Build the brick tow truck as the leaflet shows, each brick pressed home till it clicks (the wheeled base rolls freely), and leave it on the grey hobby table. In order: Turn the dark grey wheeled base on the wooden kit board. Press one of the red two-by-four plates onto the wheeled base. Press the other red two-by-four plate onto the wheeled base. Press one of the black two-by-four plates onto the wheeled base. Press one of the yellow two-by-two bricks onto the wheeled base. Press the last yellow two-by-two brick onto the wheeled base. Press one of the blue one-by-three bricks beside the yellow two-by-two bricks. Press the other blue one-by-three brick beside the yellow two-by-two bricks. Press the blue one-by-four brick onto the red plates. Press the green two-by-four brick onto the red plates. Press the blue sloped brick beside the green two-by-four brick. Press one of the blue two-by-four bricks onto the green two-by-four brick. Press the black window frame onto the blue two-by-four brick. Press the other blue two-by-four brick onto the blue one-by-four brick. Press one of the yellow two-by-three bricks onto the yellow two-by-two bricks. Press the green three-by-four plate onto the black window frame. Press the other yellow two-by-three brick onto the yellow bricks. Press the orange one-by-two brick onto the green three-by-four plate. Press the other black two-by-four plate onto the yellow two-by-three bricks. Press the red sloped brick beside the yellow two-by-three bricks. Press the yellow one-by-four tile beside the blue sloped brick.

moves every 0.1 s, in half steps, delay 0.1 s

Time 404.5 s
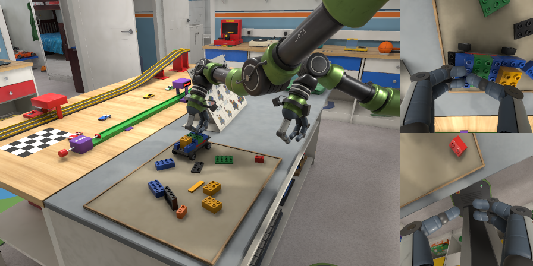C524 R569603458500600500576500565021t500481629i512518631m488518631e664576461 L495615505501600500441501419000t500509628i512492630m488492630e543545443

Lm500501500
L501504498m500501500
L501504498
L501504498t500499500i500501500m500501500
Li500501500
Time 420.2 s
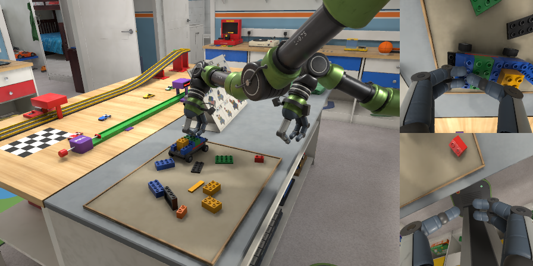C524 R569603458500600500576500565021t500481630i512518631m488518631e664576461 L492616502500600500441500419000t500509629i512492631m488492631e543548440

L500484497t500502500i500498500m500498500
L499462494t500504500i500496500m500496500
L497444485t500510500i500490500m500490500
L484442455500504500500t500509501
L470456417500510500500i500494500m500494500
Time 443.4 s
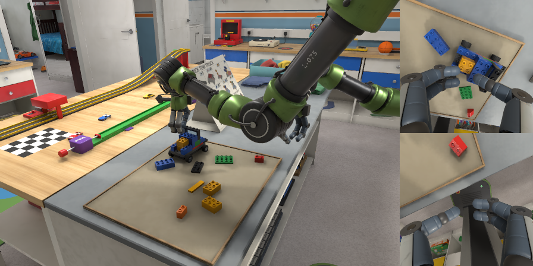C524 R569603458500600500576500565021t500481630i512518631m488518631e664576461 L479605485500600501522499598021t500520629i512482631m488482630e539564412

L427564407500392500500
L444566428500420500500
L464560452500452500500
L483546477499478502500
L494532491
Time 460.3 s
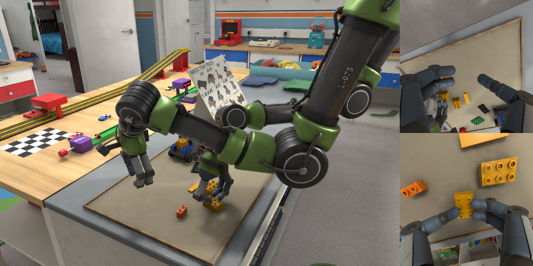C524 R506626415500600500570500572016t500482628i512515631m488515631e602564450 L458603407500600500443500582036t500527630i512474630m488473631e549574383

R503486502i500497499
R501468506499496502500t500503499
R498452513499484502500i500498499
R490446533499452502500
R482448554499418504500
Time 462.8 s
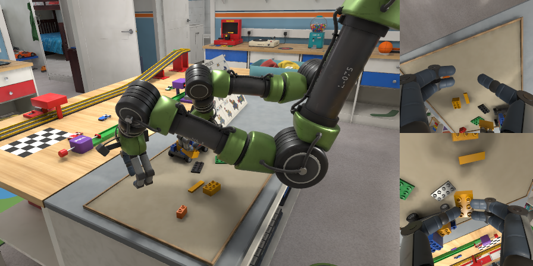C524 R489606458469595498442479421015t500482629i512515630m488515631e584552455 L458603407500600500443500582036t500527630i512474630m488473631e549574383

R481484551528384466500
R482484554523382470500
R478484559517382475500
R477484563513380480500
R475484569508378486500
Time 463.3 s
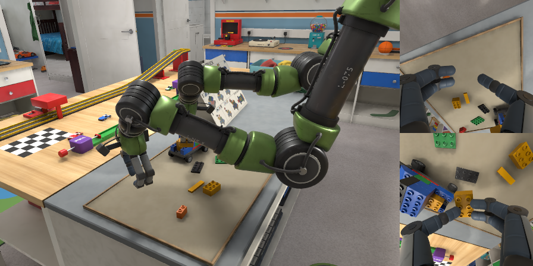C524 R485604469493600499517500402015t500482629i512515630m488515631e579547457 L458602407500600500443500582036t500527630i512474630m488473631e549574383

R476486575506382489500
R477492570504402495500
R481500558503428500500
R489506537502458501500
R497510518500480500500
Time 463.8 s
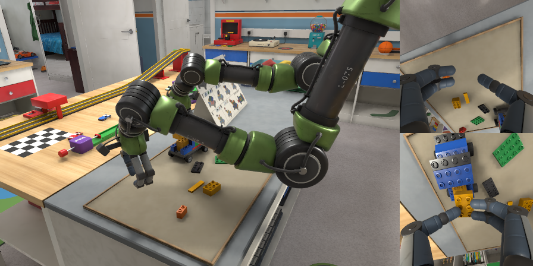C524 R480602482500600500577500436015t500482629i512515630m488515631e580549465 L458602407500600500443500582036t500527630i512474630m488473631e549574383

hold
R503504500
hold
hold
Ri500499500
hold
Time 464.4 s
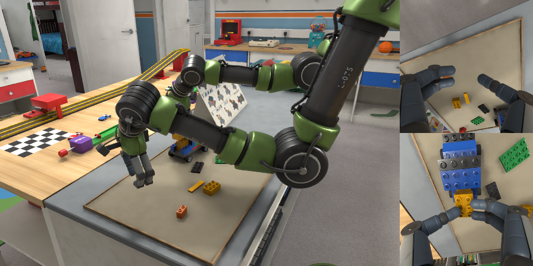C524 R480604483500600499580500440015t500482629i512515630m488515631e580549467 L458602407500600500443500582036t500527630i512474630m488473631e549574383

hold
R505506504505500506500
R508514506510500510500
R508516506510500510500
R508512503
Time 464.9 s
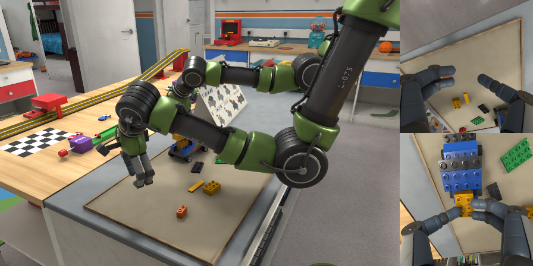C524 R480605484498600501580503440015t500482629i512515631m488515631e582550467 L458603407500600500443500582036t500527630i512474630m488473631e549574383

R505506504
R503504502
R503504502
hold
R503502500
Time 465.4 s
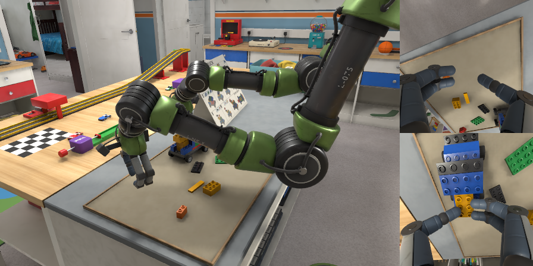C524 R480607484495600504580506440015t500482629i512515631m488515631e584552466 L458603407500600500443500582036t500527630i512474630m488473631e549574383

hold
hold
hold
hold
R504504501
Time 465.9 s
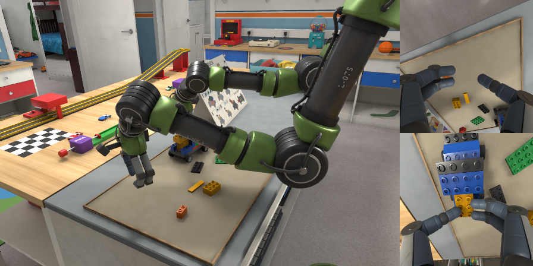C524 R480607484495600504580506440015t500482629i512515631m488515631e584552466 L458602407500600500443500582036t500527630i512474630m488473631e549574383

R504510501
R507516500
R507522500
R508526499
R508528499
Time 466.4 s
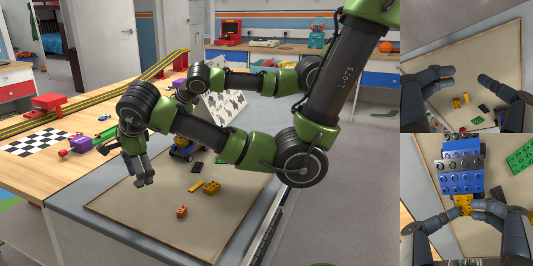C524 R480608484495600504580507440015t500482628i512515630m488515631e584552466 L458602407500600500443500582036t500527630i512474630m488473631e549574383

R508530499 L502498501
R508526499i500497500
R507518500
R507510500
R506504502
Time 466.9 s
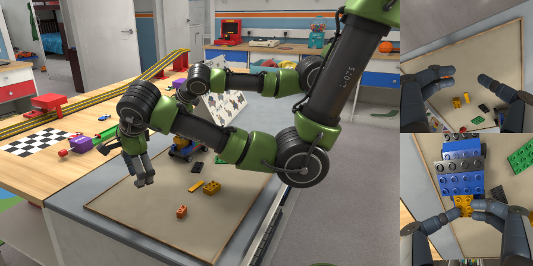C524 R480609484494600505580508440016t500482627i512515629m488515630e584552466 L458602407500600500443500582036t500527630i512474630m488473631e549574383

R504498501
R504496501
hold
hold
hold
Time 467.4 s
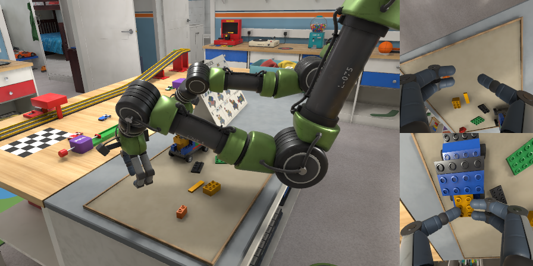C524 R480608485495600504580507440015t500482628i512515631m488515631e584552466 L458602407500600500443500582036t500527630i512474630m488473631e549574383

R506504499498500503500 L503498500
R506510499494500505500
R507518500492500507500
R507524500492500504500
R510532500
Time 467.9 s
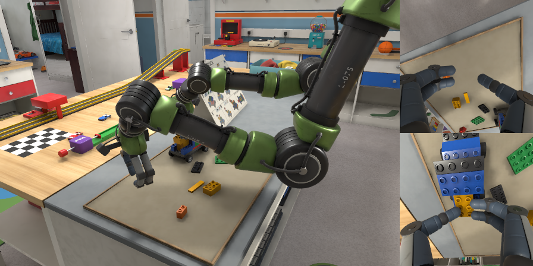C524 R480608484492600502580507440015t500482628i512514630m488515631e585553467 L458602407500600500443500582036t500527630i512474630m488473631e549574383

R510538500497500500500
R510538500
R510536500
R510526500499500494500
R507516500503500492500
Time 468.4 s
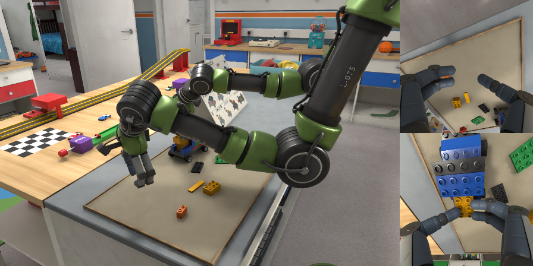C524 R480609484489599501579509440016t500482627i512515629m488515630e586554467 L458602407500600500443500582036t500527630i512474630m488473631e549573383

R506508499506500489500
R506502499507498490500
R506502499
R506502499
hold
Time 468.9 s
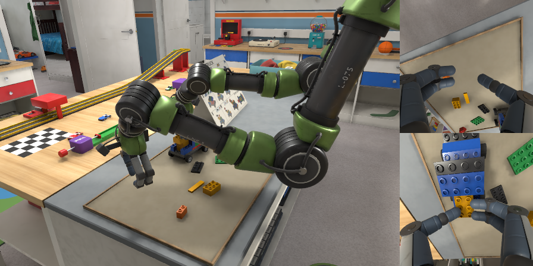C524 R480608484494600504580507441015t500482628i512515630m488515630e584552466 L458602407500600500443500582036t500527630i512474630m488473631e549574383

hold
hold
R504502501t500502499i500499499m500499499
R504500501t500500499i500501500m500501500 L505500504
R504496501t500498500i500502500m500502500 L520504520500504500500
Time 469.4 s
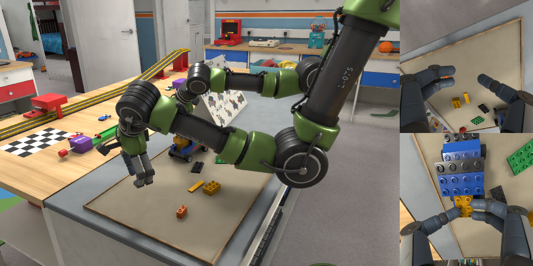C524 R480608484494600504580507441015t500482628i512514631m488515630e584552466 L458602407500600500443500582036t500527630i512474630m488473631e549574383

R506488499t500497500i500503500m500503500 L540508543500508500500
R514468498500502500500t500496501i500504500m500504500 L564514571500514500500
R530450493500504500500t500498501i500505500m500505500 L581518592500520500500
R566452485498508499500 L591520605500524500500
R604466476497514498500t500500501 L596522608500528500500
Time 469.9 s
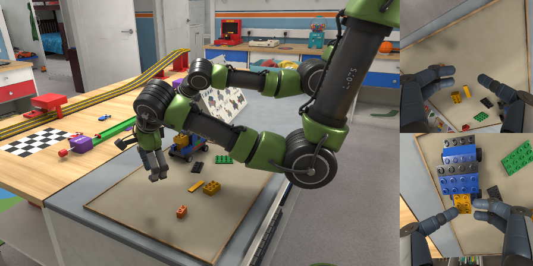C524 R483604484495600504579507440024t500478628i512519631m488520630e586554466 L467605418500600499449501586036t500527630i512474630m488473631e555575384

R633484470497520498500 L598522609500532500500
R645494467497526498500 L598522609501534498500
R649502465497528498500 L595522610503536500500
R648504464495530496500t500499500 L595524610503536500500
R647506466496532495500 L595524610503536500500
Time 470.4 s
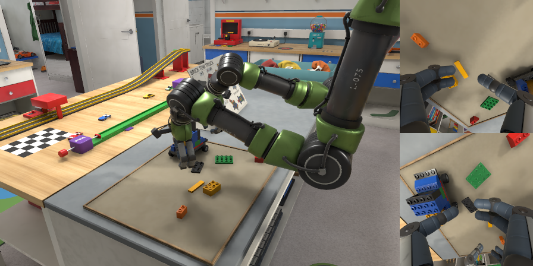C524 R509601478496600503570505428025t500478629i512521631m488521630e605567463 L486610441500600499470501595036t500527630i512474630m488473631e565576385

R648506467496532495500 L596524608501536498500
R648506467496532495500 L595524610501534498500
R649504465496532495500 L595522610500532500500
R648504467496530495500 L595524610502528501500
R644504466498526496500 L593526606503524500500
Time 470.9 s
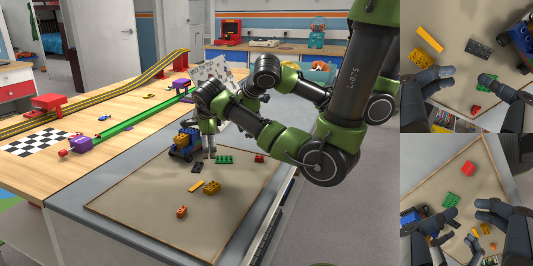C524 R538602471499600501552501415026t500478629i512521631m488521630e627575461 L505615463500600499494501600036t500527630i512474630m488473631e567576386

R625504472498520496500 L577528587503518500500
R598504477 L559528565501512498500
R561504486500508497500 L533526535
R530502493 L515522517501504498500
L505514504
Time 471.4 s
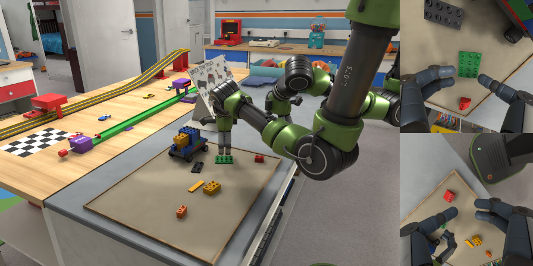C524 R559603466500600500542500409026t500478629i512521631m488521630e646577462 L518620478500600499505501600036t500527630i512474630m488473631e567576390

hold
hold
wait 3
R501500498
R501500496
L500500497
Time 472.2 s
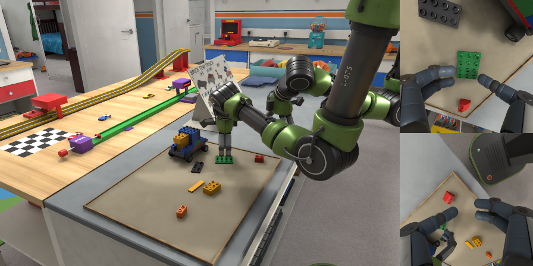C524 R560603466501600500542500409026t500478629i512521631m488521630e647577462 L518622478500600500505500600036t500527630i512474630m488473631e567576390

hold
R501500498
hold
hold
L502514501
L502528501
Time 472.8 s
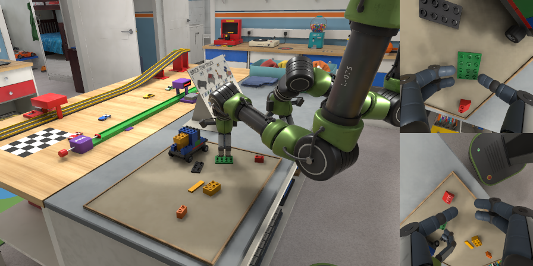C524 R560603466501600500542500409026t500478629i512521631m488521630e647577462 L518622478500600500505500600036t500527630i512474630m488473631e567576390

L502538501
L502536501
L500526500
L500516500
hold
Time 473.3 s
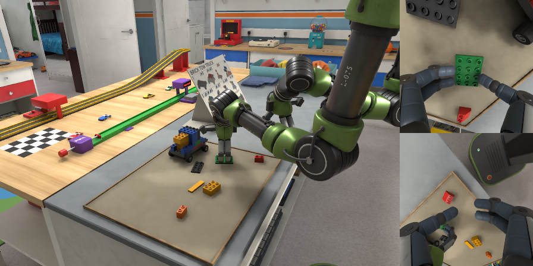C524 R560603466501600500542500409026t500478629i512521631m488521630e647577462 L518628478500600500505500600036t500527630i512474630m488473631e567576390

hold
hold
hold
Lt500495500i500504501m500505500
hold
Lt500495500i500505500m500505500
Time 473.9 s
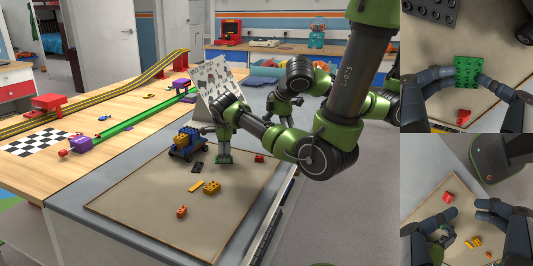C524 R560603466501600500542500409026t500478629i512521631m488521630e647577462 L518629478500600500505500600033t500525630i512476631m488475631e567576390

Lt500499499i500501499m500501499
Lt500498499i500502499m500502499
Lt500497498
L503496500i500503499m500503499
L503490500
L503476500t500496499
L501458498
L500432500
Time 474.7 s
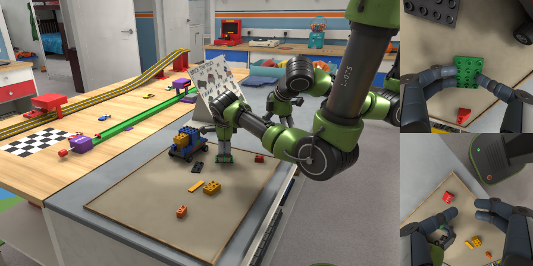C524 R560603466501600500542500409026t500478629i512521631m488521630e647577462 L518628478500600500505500600029t500524629i512477631m488477631e567576390

L495402504500502500500
L479386511500512500500
L455384523499530502500
L428400536499546502500
L406422547499560502500
